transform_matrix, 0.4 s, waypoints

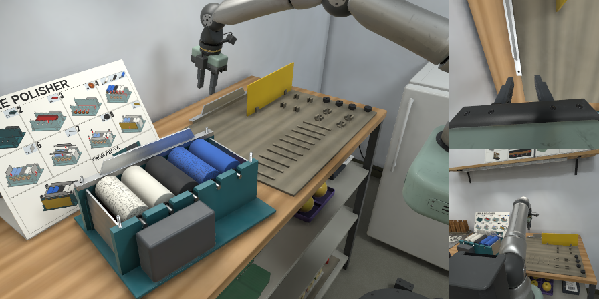R 778 87 957, 16 0 -99, -99 5 -16, 40. Base. Camera 41 946 1408, 52 -68 -52, -79 -61 0
matrix: -0.052 -0.985 0.163 0.778 -0.999 0.052 -0.005 0.087 -0.004 -0.164 -0.987 0.957; gripper: 0.040
base: 0.000 0.000 0.000

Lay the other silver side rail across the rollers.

matrix: -0.029 -0.981 0.190 0.805 -1.000 0.029 -0.003 0.031 -0.003 -0.190 -0.982 0.902
